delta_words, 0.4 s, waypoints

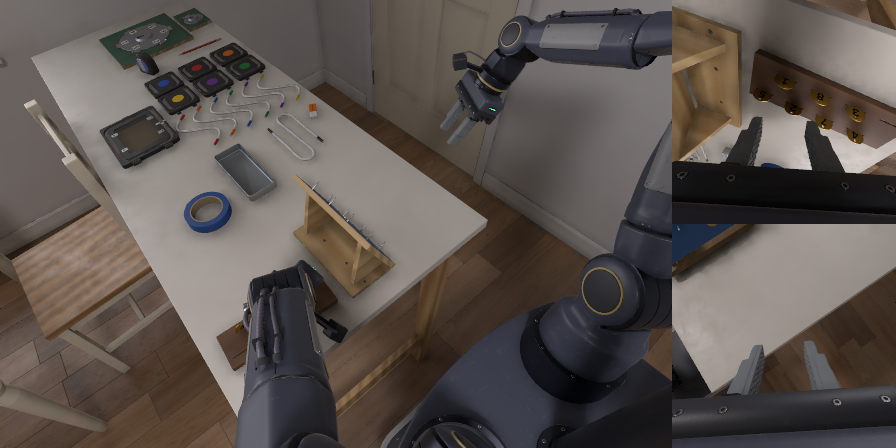R 195 604 692, -50 87 -7, -14 0 99, 42. L -139 642 329, -12 88 47, -67 27 -69, 45. Camera 749, -8 80 60, 100 10 0

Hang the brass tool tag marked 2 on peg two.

R right 0 L left 12 down 35 away 17 tipnear 4 cw 10 tipleft 17 close 3
